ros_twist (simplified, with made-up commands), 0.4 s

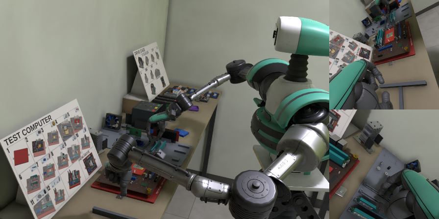R 456 -330 904, 5 -1 -100, 95 -29 5, 13, tips 15 33 124, 23 61 125, 6 61 126, -10 40 66, -21 39 59. L 526 194 967, 0 0 -100, -18 98 0, 8, tips 18 -30 107, 18 -64 108, 7 -44 74, -10 -41 66, -22 -39 60. Base. Camera 435 1057 1565, -1 -94 -35, -99 -3 10

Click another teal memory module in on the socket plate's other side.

right_twist: {linear: {x: -0.022, y: -0.047, z: -0.034}, angular: {x: 0.00, y: 0.00, z: 0.00}}
right_gripper: {position: 0.013}
right_thumb: {thumb_x: 0.000, thumb_y: 0.000, thumb_z: 0.000}
right_index: {index_x: 0.000, index_y: 0.000, index_z: 0.000}
right_middle: {middle_x: 0.000, middle_y: 0.000, middle_z: 0.000}
right_ring: {ring_x: 0.000, ring_y: 0.000, ring_z: 0.000}
right_little: {little_x: 0.000, little_y: 0.000, little_z: 0.000}
left_twist: {linear: {x: 0.000, y: 0.000, z: 0.000}, angular: {x: 0.00, y: 0.00, z: 0.00}}
left_gripper: {position: 0.008}
left_thumb: {thumb_x: 0.000, thumb_y: 0.000, thumb_z: 0.000}
left_index: {index_x: 0.000, index_y: 0.000, index_z: 0.000}
left_middle: {middle_x: 0.000, middle_y: 0.000, middle_z: 0.000}
left_ring: {ring_x: 0.000, ring_y: 0.000, ring_z: 0.000}
left_little: {little_x: 0.000, little_y: 0.000, little_z: 0.000}
cmd_vel: {linear: {x: 0.000, y: 0.000}, angular: {z: 0.000}}
